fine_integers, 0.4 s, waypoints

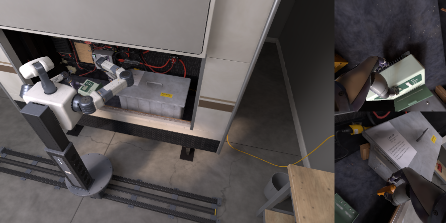R 563 -133 317, 0 29 -96, 22 -93 -28, 17, tips 15 30 124, 24 60 125, 6 63 125, -10 43 56, -22 42 51. L 614 237 97, 13 -95 -28, -2 -29 96, 66, tips 15 -7 124, 21 -88 125, 4 -88 125, -13 -88 122, -27 -96 107. Base. Camera -727 -955 1536, 65 16 -74, 26 -97 2
56286,-13294,31724,-28348,-3152,-523,1711,1540,2952,12388,2439,5988,12504,624,6338,12484,-1006,4343,5577,-2164,4171,5059,61424,23669,9731,18601,747,1325,6579,1475,-739,12444,2102,-8803,12545,380,-8834,12534,-1272,-8843,12177,-2693,-9586,10661,0,0,0

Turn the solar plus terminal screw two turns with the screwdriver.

56091,-13270,31725,-28331,-3149,-525,214,1675,5275,11551,2237,5076,12174,563,4895,11836,-1020,4371,5556,-2123,4171,5058,61312,23420,9805,18711,750,1258,5115,1441,-4726,11555,2052,-6445,12330,396,-7521,12383,-1236,-8326,12169,-2681,-9321,10793,-1,-1,0
